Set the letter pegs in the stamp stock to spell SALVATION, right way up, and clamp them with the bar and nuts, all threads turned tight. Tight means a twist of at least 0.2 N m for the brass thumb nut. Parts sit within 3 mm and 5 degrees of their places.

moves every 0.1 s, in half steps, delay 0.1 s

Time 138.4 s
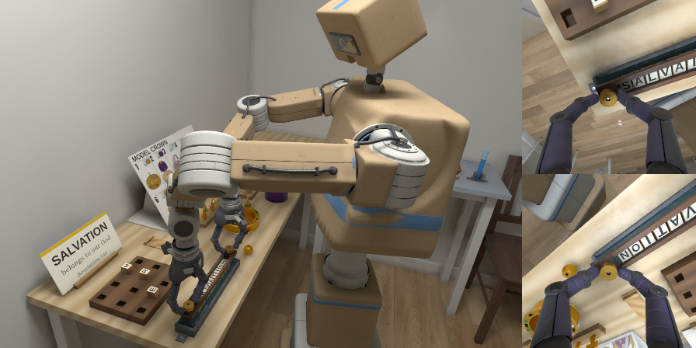C525 R482663469500600500421500438028t500477645i500521646e497571514 L462663412500600500553500585028t500522645i500477647e483556376

R504494501500382500500t500499501i500502501 L500494500500380500500t500501501i500499500
R503496503500384498500 L502496500500384500500t500502501
R501496502500384500500 L502496500500384500500t500502501i500499500
R501496502500384500500t500499500e498470481 L502496500500382502500t500502500i500499500
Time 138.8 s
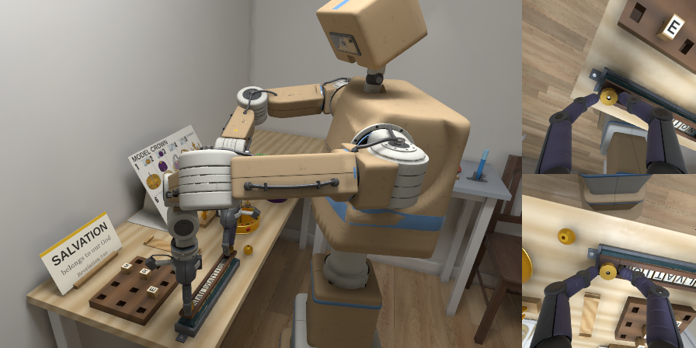C525 R482662469500600500494500400032t500476646i500524647e496565513 L462662412500600500471500596030t500523646i500477647e483561373

R503496503500384500500 L504498501498384500500
R503496503500384500500 L504498501498382500500t500501500
R503498503500384500500e500490492 L504498501500384500500
R501498502500384500500e499500496 L504496501500382500500
